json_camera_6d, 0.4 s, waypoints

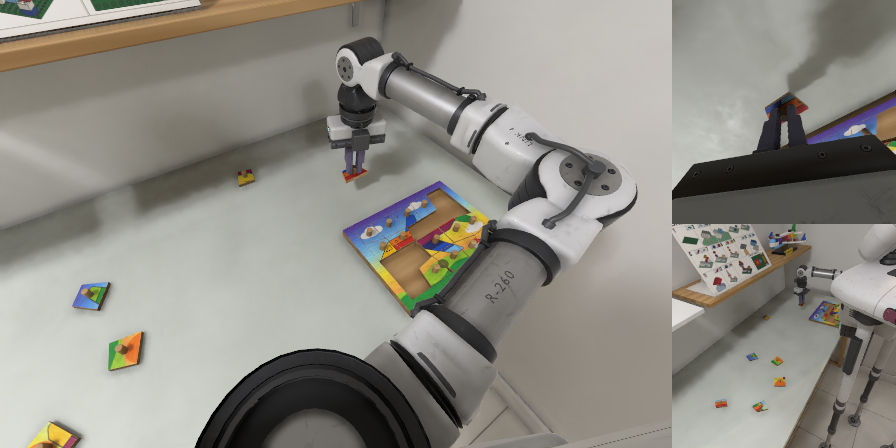R 40 -128 665, 0 63 78, 98 -16 13, 11. Base. Camera 506, 0 -63 -77
{"arm": {"position": [0.040, -0.128, 0.665], "rotation": [-0.206, -0.761, 0.615, 0.979, -0.160, 0.130], "gripper": 0.011}, "base": [0.000, 0.000, 0.000]}

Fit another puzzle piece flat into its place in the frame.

{"arm": {"position": [0.150, -0.048, 0.601], "rotation": [-0.227, -0.753, 0.617, 0.974, -0.176, 0.144], "gripper": 0.000}, "base": [0.000, 0.000, 0.000]}
